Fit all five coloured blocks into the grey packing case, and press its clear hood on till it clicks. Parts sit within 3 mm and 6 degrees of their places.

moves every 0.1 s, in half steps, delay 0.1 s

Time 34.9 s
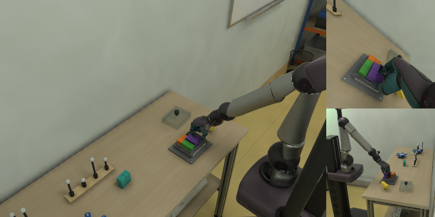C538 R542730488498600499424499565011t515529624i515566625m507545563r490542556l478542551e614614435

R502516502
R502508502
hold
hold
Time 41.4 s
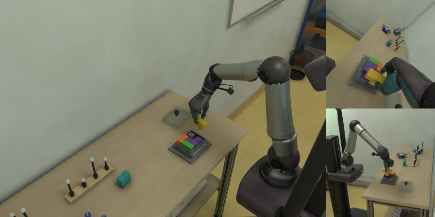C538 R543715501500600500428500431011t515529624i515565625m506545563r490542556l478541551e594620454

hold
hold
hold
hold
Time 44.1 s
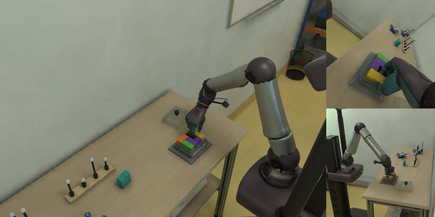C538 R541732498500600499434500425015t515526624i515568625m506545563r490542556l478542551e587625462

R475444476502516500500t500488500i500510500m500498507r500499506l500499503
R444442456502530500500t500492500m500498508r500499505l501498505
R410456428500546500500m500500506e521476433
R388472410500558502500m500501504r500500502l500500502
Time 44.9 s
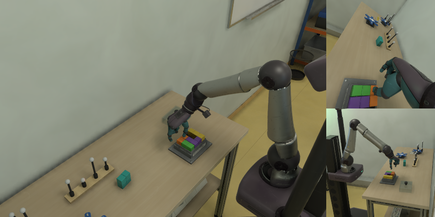C538 R515722479501600500407501463032t515514624i515579625m506543574r490540564l478540558e592619446

R371498397500568502500r500500502l500500501
R374498401500566502500e448514425
R377498404501564504500e435524401
R379498406503562504500l501499501
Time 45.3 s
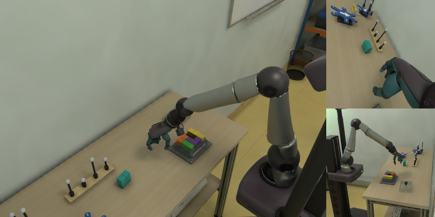C538 R494722463502600499400502500032t515514624i515579625m506543574r490540566l478540559e588619438

R379498406503562504500
R377496404502564502500
R383498407503560504500
R400502418503554504500
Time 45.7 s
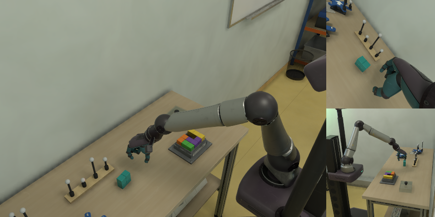C538 R473722448502600499406502535032t515514624i515579625m506543574r490540566l479539560e575628415

R426510437503540504500
R453514460502526502500e462572430
R475514478500514502500
hold
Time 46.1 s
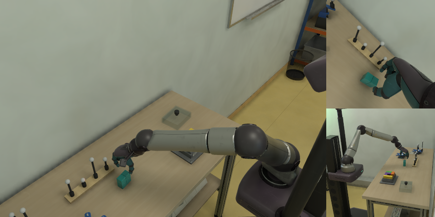C538 R461724438500600500416500554032t515514624i515579625m506543574r490540566l479539560e565642396

hold
R502500500500502500500
R502500500
hold
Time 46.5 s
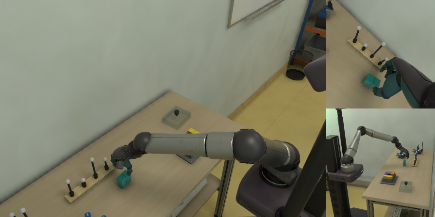C538 R460725437500600500417500556032t515514624i515579625m506543574r490540566l479539560e564645394

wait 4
R502496502
hold
hold
R504512501500498500500t500505500i500495500
R504526499
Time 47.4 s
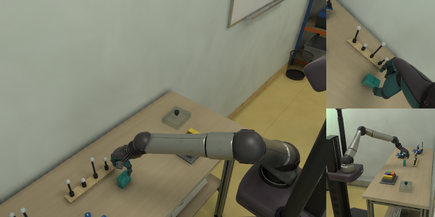C538 R460725437500600500417500556032t515514624i515579625m506543574r490540566l479539560e563645394

R504538499t500505500i500495500
R502538500t500504500i500496500
R502532502t500504500i500496500
R504526501i500496500
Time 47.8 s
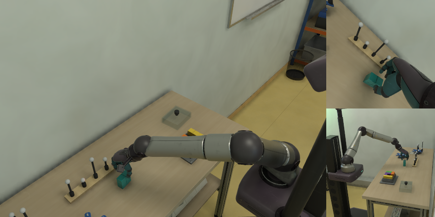C538 R460730437500600500417500556024t515520624i515573625m506543574r490540566l479539560e562647394

Rt500504500i500496500
Rt500504500i500496500
R502500500t500504500i500496500
Rt500504500i500496500
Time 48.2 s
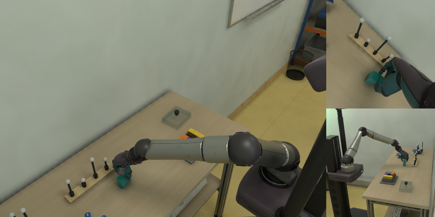C538 R460734437500600500417500556017t515524624i515569625m506543574r490540566l479539560e561648394

Rt500504500i500496500
Rt500504500i500495500
Rt500505499i500495499m500500499r500500499l500500499
Rt501511497i502489497m500500497r500500497l500500498
R502496502t501517495i502484494l501500497
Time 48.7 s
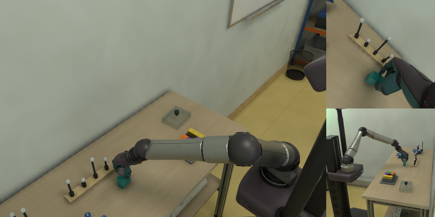C538 R460734437500600500417500556013t515527625i515566626m506543574r490540566l479539560e561648394

R502490502m500500497r500500497
R504476501t501518495i502483495m500500497r500500497l501501497
R507454503m500500497r500500497
R516428509500508502500m500500497r500500497l500500498
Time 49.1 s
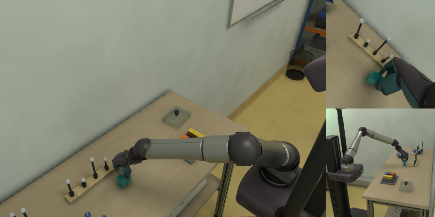C538 R460733437500600500417500556011t515528624i515564625m506544570r490540562l479539556e561648394

R531406522500520502500m500500497r500500497l500500498
R558402544500536500500
R587418566500554500500m500500497r500501497l500501498e544488467
R607444585500570500500e536504458
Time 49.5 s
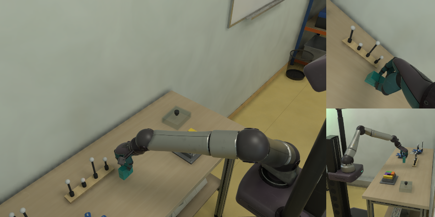C538 R464720440500600500422500563011t515528624i515565625m506544567r490540559l479540553e567643393

R621470594500580500500e525518452
R626486599500584498500m500501498r500501499l500501499e512526457
R630496600500584498500e499530464
R630498600500584498500
